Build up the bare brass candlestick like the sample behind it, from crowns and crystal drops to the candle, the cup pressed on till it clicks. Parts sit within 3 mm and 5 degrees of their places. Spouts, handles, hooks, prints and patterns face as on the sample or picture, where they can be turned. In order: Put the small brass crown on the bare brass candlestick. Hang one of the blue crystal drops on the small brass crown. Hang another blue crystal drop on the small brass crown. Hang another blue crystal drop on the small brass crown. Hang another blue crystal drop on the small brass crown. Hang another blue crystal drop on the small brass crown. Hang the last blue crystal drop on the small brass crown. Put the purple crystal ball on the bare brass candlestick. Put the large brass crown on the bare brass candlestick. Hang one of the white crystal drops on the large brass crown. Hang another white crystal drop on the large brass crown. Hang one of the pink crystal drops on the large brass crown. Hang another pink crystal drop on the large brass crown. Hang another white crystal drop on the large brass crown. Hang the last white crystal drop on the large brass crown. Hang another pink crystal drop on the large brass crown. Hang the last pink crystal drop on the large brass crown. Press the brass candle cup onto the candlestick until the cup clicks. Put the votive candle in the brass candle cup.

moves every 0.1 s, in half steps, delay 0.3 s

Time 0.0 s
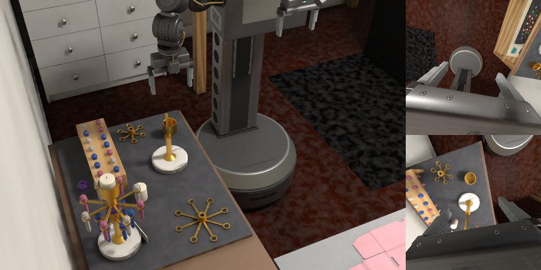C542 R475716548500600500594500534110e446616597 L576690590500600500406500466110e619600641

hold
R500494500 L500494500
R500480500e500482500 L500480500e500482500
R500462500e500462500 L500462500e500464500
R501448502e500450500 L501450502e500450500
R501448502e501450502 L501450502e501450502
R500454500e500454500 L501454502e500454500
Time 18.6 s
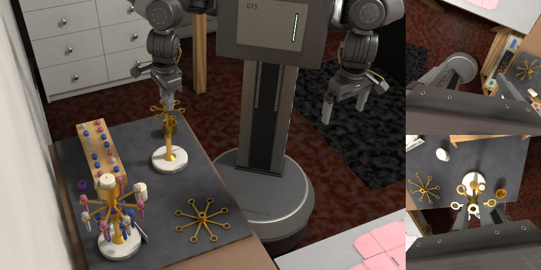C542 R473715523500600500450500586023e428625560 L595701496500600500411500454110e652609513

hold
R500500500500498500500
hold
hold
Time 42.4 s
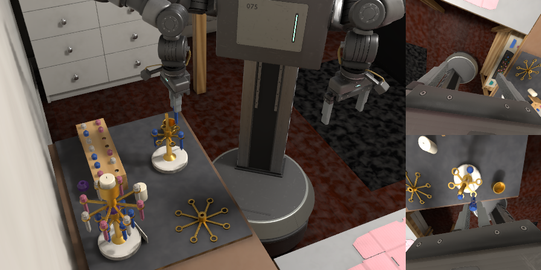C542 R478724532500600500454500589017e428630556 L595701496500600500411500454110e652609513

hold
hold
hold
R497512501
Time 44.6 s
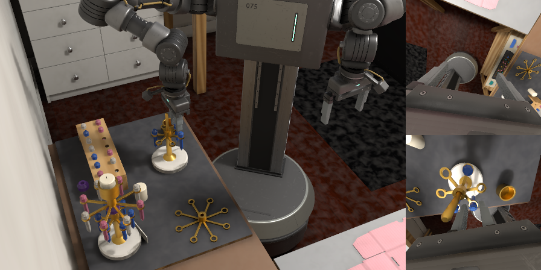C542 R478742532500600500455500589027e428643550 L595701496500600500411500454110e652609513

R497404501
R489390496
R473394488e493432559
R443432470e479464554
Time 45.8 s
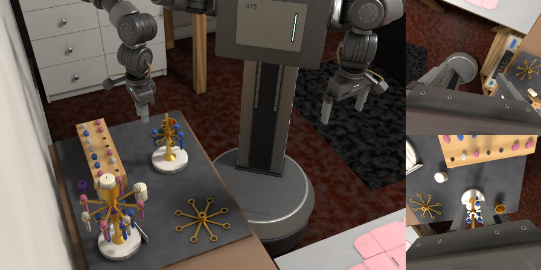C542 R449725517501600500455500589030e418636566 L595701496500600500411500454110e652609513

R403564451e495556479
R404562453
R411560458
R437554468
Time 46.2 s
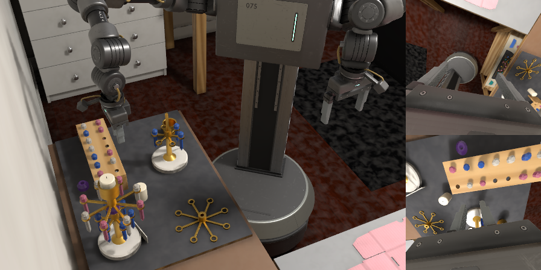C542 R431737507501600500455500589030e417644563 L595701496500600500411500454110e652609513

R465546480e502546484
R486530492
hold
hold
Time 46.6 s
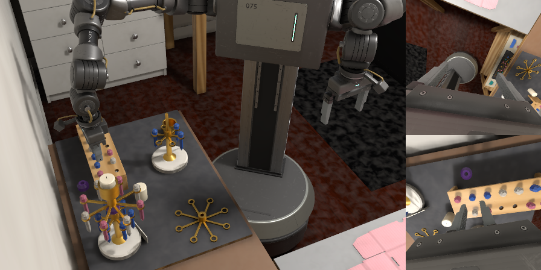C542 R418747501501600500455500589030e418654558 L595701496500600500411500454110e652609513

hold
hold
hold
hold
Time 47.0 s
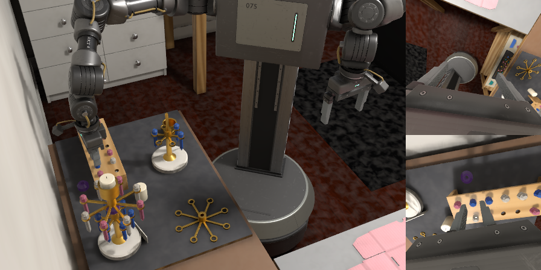C542 R417749501500600500455500589030e418656558 L595701496500600500411500454110e651609513

R503514499
R504528500
R504532500
R501522498
hold
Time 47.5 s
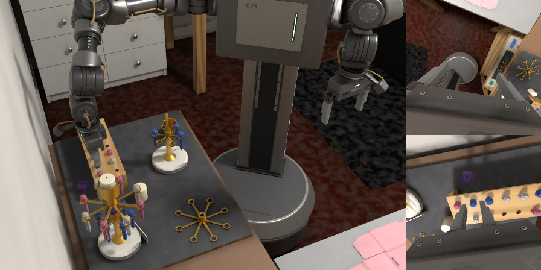C542 R417751501500600500455500589030e418657557 L595701496500600500411500454110e651609513

hold
hold
R500500500500500500479
hold
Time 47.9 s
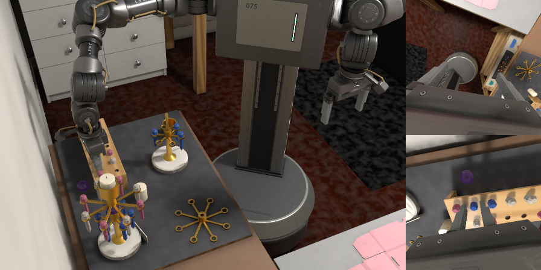C542 R417754501500600500455500589030e418659556 L595701496500600500411500454110e651609513

hold
hold
hold
hold
R502486501
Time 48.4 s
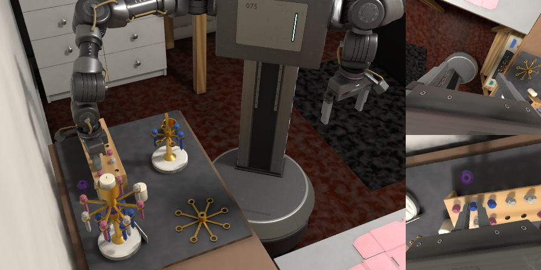C542 R417754501500600500455500589017e418659556 L595701496500600500411500454110e651609513

R502462501
R500430500
R500402500
R507384503
R519384507
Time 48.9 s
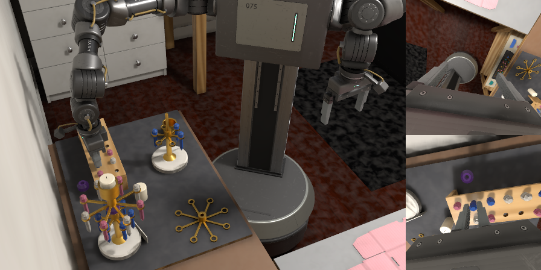C542 R417748501500600500455500589017e418655558 L595701496500600500411500454110e651609513

R541402511e511430517
R571434522e511438517
R596466530e508458514
R608486532e504480506
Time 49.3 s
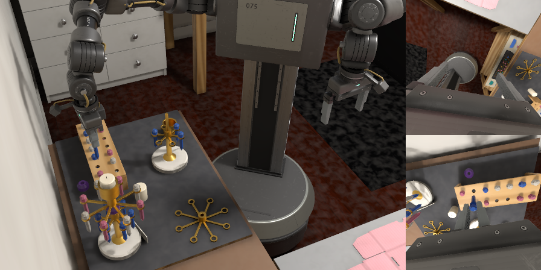C542 R421726502500600499455501589017e419643561 L595701496500600500411500454110e651609513

R612496532e510480497
R614500532e519474490
R611502534e523476483
R609500533
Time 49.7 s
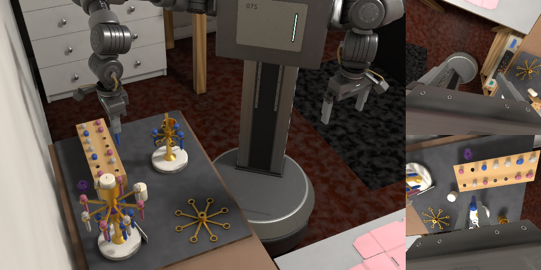C542 R441722507500600500455500589017e420636563 L595701496500600500411500454110e652609513

R590506528
R559518518
R529522509
R512514502
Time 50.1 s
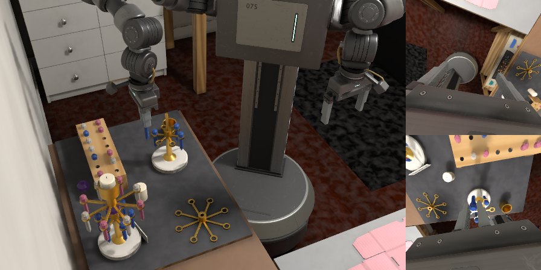C542 R461722514499600500455500589017e425632559 L595701496500600500411500454110e651609513

hold
hold
hold
hold
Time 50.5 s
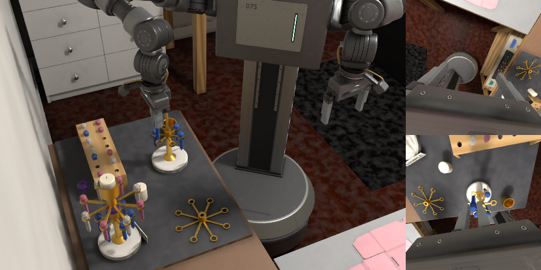C542 R465725515500600500455500589017e426634557 L595701496500600500411500454110e652609513

hold
hold
R500512500
R500524500
R500534500
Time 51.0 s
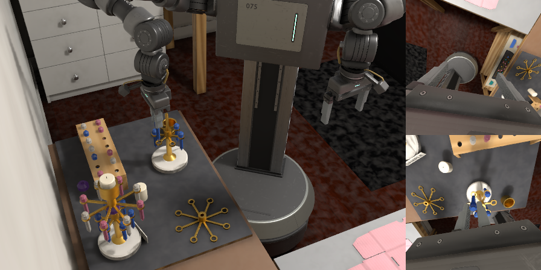C542 R465725515500600500455500589017e426634557 L595701496500600500411500454110e652609513

R500538500
R500552500
R500562500
R502554501e502532484
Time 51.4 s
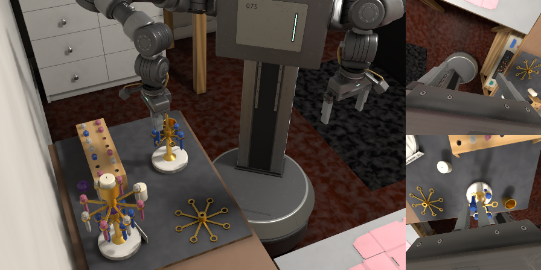C542 R465729515500600500455500589017e425638555 L595701496500600500411500454110e652609513

R500536500e504516489
R500518500e502508494
R500510500500500500510
hold
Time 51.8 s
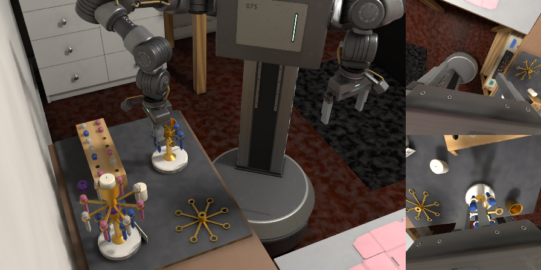C542 R465740515500600500455500589017e425644552 L595701496500600500411500454110e652609513

hold
hold
hold
hold
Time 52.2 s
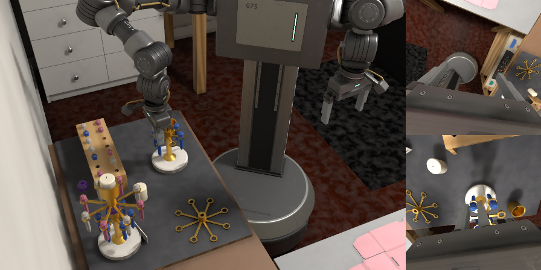C542 R465742515500600500455500589027e425645552 L595701496500600500411500454110e652609513

R502482501
R496468500500500500503
R469466497
R436480495
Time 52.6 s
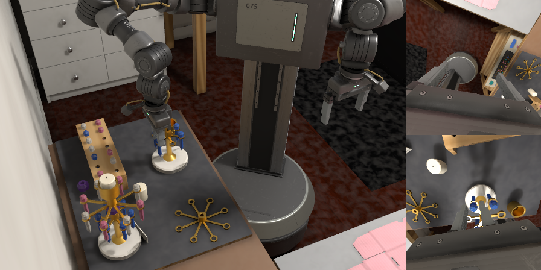C542 R465742515500600500455500589027e425644552 L595701496500600500411500454110e652609513

R408500493
R397516491
R392524491e469516535
R391524489e475514531
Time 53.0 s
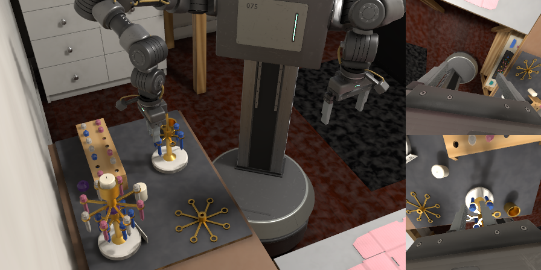C542 R457737514500600500455500589030e421643558 L595701496500600500411500454110e652609513

R393522489e477522526
R393522489e476536523
R397524491e480534518
R405524492e491524507
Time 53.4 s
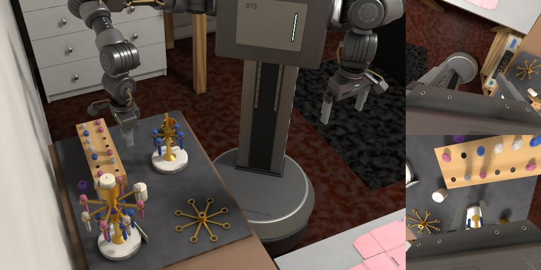C542 R436741512501600501455500589030e416647564 L595701496500600500411500454110e652609513

R432528493e492528505
R463526497e492532503
R487520499499498502500e496522500
hold
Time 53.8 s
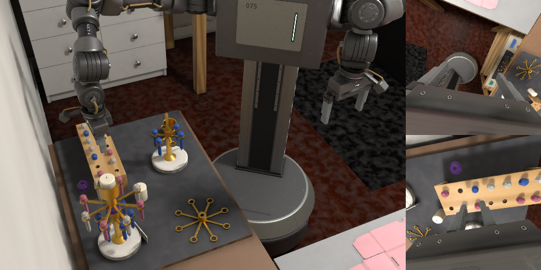C542 R416746510501600501455500589030e413653566 L595701496500600500411500454110e652609513

hold
hold
hold
hold
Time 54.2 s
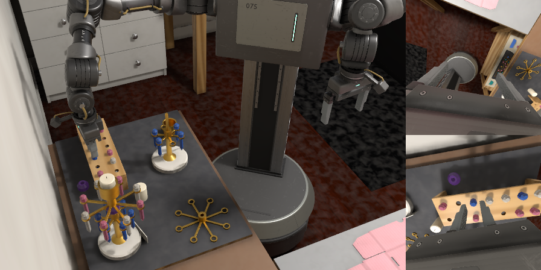C542 R413749510500600500454500589030e413655566 L595701496500600500411500454110e652609513

R500516500
R502530501
R501532503
R500520500
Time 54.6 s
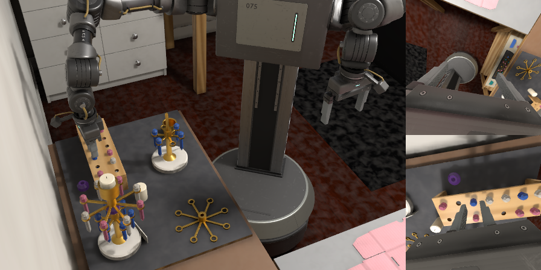C542 R413749510500600500454500589030e413656566 L595701496500600500411500454110e651609513

R500508500
hold
hold
R500500500500500500479
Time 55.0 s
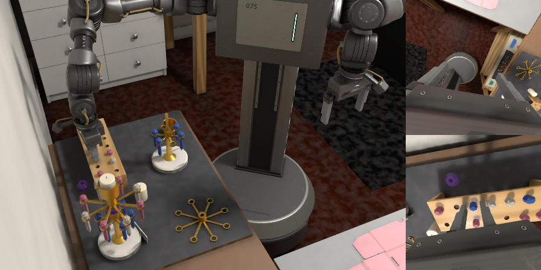C542 R413754510500600500454500589030e413659565 L595701496500600500411500454110e652609513

R500500500
hold
hold
hold
hold
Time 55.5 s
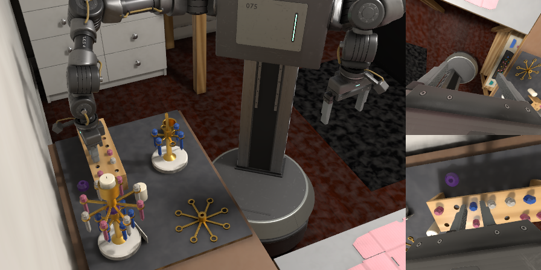C542 R413754510500600500454500589023e413659565 L595701496500600500411500454110e652609513

R500486500
R500462500
R500428500
R502400501
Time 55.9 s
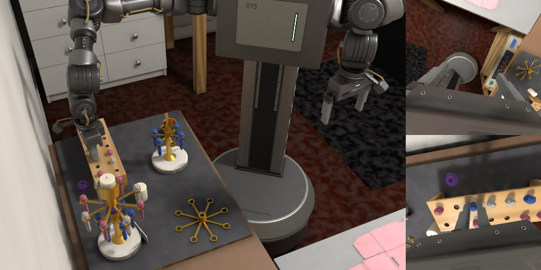C542 R413754510500600500454500589017e413658565 L595701496500600500411500454110e652609513

R505384504500494500500
R510382512500480500500e506428524
R524402533500468500500e503426537
R544436559502462501500e493444553
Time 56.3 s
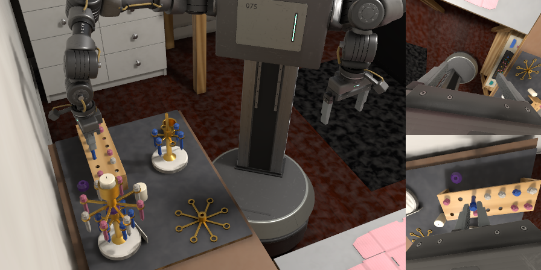C542 R414736510500600500453500588017e412649569 L595701496500600500411500454110e651609513

R568468575502460501500e482474558
R583488574501462498500e484490547
R597498560501464498500e493492525
R610502542501464498500e506488496
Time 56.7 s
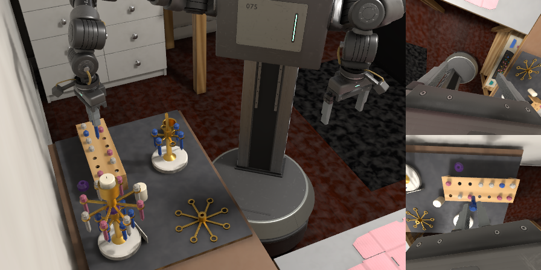C542 R421722520499600500434500575017e411639578 L595701496500600500411500454110e651609513

R620500528503464499500e518484470
R623500521503464499500e528480455
R621500520501466498500e532480448
R617502519501466498500e540478440
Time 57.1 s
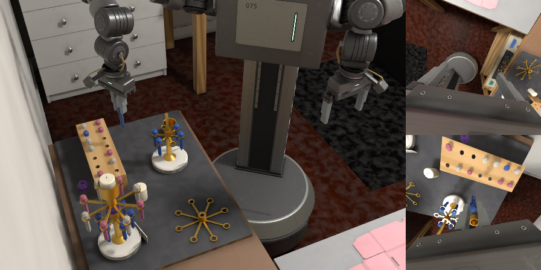C542 R442722529499600500417500556017e412636579 L595701496500600500411500454110e651609513

R595508515501472498500
R565520510501478498500
R535520505501486498500
R512514502
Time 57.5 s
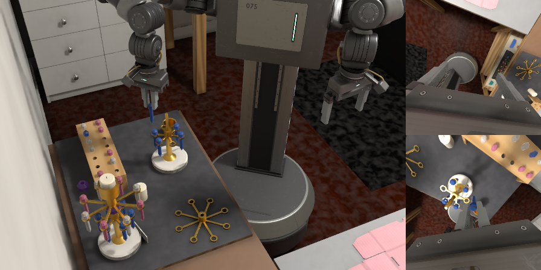C542 R463722533499600500407499537017e419632568 L595701496500600500411500454110e651609513

hold
hold
hold
hold
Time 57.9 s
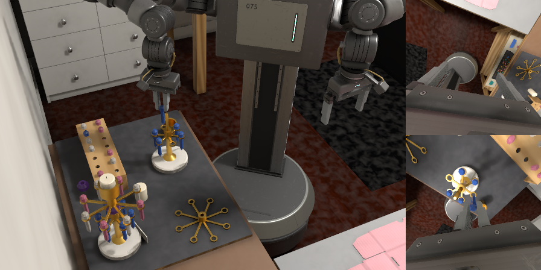C542 R467725533500600500405500531017e420633565 L595701496500600500411500454110e652609513

hold
hold
R501510498
R501522496
R501532498
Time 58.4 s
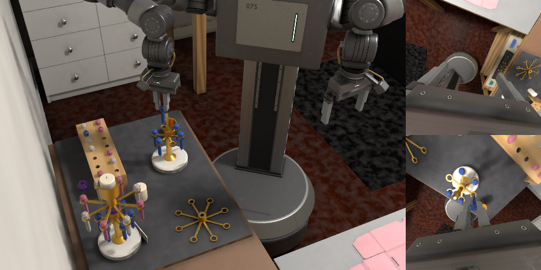C542 R467725533500600500405500531017e420633565 L595701496500600500411500454110e652609513

R499538497
R498552499
R499562502
R499554502e501536481
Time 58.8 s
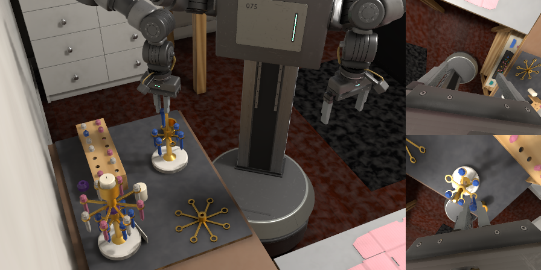C542 R468729533500600500405500531017e420637562 L595701496500600500411500454110e652609513

R500538500e501524487
R500520500498500499500e500510496
R500510500498500499510
hold
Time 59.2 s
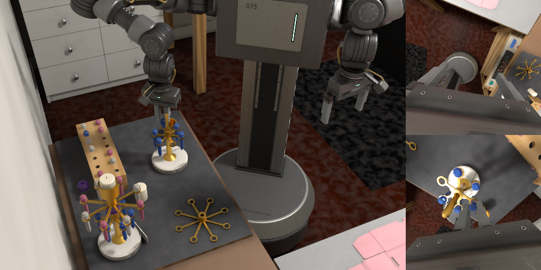C542 R467740533500600500405500531017e420644559 L595701496500600500411500454110e652609513

hold
R502500501
hold
hold
